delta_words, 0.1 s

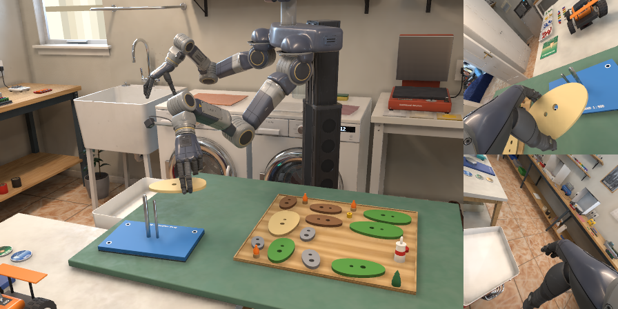R -313 379 1900, 0 100 0, -98 0 -21, 96, tips 15 -12 123, 21 106 124, 4 106 125, -13 107 122, -28 104 102. L -149 506 1224, 6 100 1, -12 0 99, 88, tips 15 4 125, 23 -100 126, 6 -98 125, -10 -41 58, -22 -41 53. Base. Camera 657, -1 33 94, 100 3 0

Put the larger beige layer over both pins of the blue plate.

R right 0 L left 37 up 25 near 42 cw 11 tipleft 1 close 15t501475501i500511502m500514500r500499498l500499498 B500500500
